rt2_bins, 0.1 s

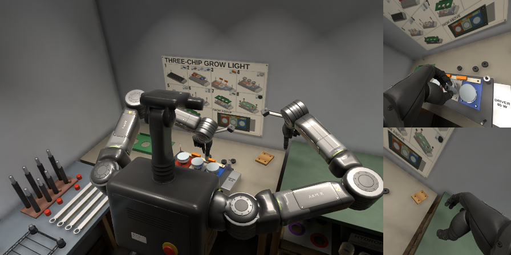R 539 -295 233, 0 0 -100, 100 -2 0, 66, tips 15 6 124, 24 87 126, 6 87 126, -10 40 66, -21 39 60. L 450 30 160, 1 0 -100, -84 -54 -1, 10, tips 15 -35 124, 24 -60 125, 6 -60 125, -10 -42 56, -22 -42 51. Base. Camera -409 -324 896, 76 37 -54, 39 -92 -7

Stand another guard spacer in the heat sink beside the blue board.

0 128 128 128 128 128 128 80 128 128 128 128 128 128 128 128 128 128 128 128 128 128 128 117 115 132 128 128 124 255 128 128 128 128 128 128 128 128 128 128 128 128 128 128 128 128 128 128
